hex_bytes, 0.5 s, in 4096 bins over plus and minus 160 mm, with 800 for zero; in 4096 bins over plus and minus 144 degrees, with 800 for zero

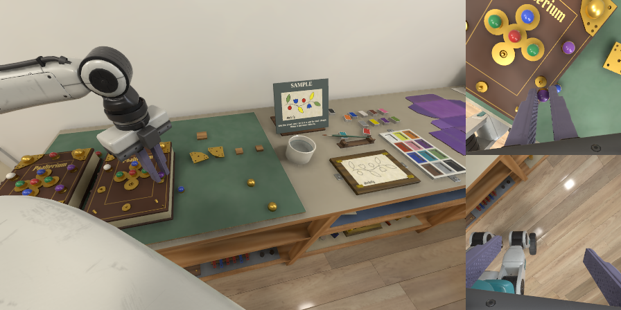R 385 181 -7, 0 100 0, 80 0 -60, 128. L -192 368 288, 2 100 0, 55 -1 84, 18. Base. Head 27 46. Camera 476, 0 72 69, 100 0 0

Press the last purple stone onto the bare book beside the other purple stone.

80080080080080080000085E7D586A800800800FFF800800800800800
